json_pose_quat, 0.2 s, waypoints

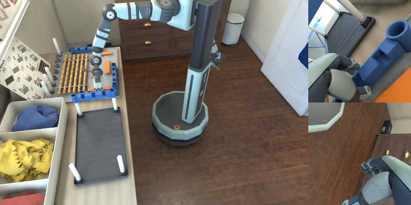R -97 -347 558, -15 -52 -84, 96 12 -25, 81, tips 13 -10 103, 18 89 104, 3 90 105, -11 90 102. L 259 641 847, 0 -1 -100, 69 -73 1, 18, tips 13 -23 104, 20 -54 105, 5 -54 105, -8 -34 53. Base. Camera -598 1261 1854, 39 -55 -74, -82 -57 0
{"right": {"position": [-0.097, -0.347, 0.558], "rotation": [0.112, 0.608, 0.741, -0.260], "gripper": 0.081, "thumb": [0.013, -0.010, 0.103], "index": [0.018, 0.089, 0.104], "middle": [0.003, 0.090, 0.105], "ring": [-0.011, 0.090, 0.102]}, "left": {"position": [0.259, 0.641, 0.847], "rotation": [0.003, 0.929, 0.370, -0.002], "gripper": 0.018, "thumb": [0.013, -0.023, 0.104], "index": [0.020, -0.054, 0.105], "middle": [0.005, -0.054, 0.105], "ring": [-0.008, -0.034, 0.053]}, "base": [0.000, 0.000, 0.000]}

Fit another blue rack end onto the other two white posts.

{"right": {"rotation": [0.111, 0.608, 0.741, -0.260]}, "left": {"position": [0.259, 0.641, 0.848], "gripper": 0.003, "thumb": [0.016, -0.051, 0.093], "index": [0.018, -0.039, 0.100], "middle": [0.004, -0.040, 0.099], "ring": [-0.008, -0.034, 0.051]}}
